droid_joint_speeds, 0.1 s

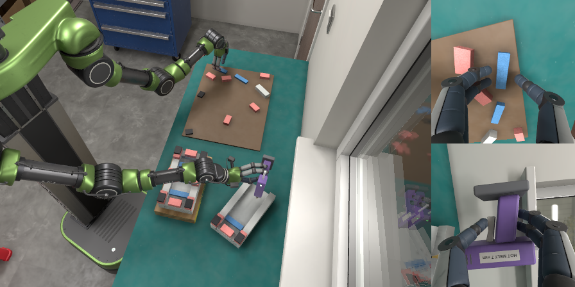R joints -43 45 46 -4 -41 5, 720 359 180, 77 63 0, 0 0 100, 47, tips 0 -34 145, 12 32 147, -12 28 146. L joints 79 37 64 -9 -63 -165, 195 884 49, 0 -1 -100, -4 100 -1, 39, tips 0 29 145, 12 -27 146, -12 -27 146. Torso joints 577. Base. Camera 876 -231 1302, -29 46 -84, 84 54 1

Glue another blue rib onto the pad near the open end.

[-0.01, 0.01, -0.04, -0.02, 0.06, 0.01, 0.75, 0.000, 0.000, 0.000, 0.000, 0.000, 0.000, 0.000, 0.000, 0.000, 0.01, 0.02, -0.05, 0.01, 0.03, 0.00, 0.69, 0.000, 0.000, 0.000, 0.000, 0.000, 0.000, 0.000, 0.000, 0.000, 0.000, 0.000, 0.000, 0.00]
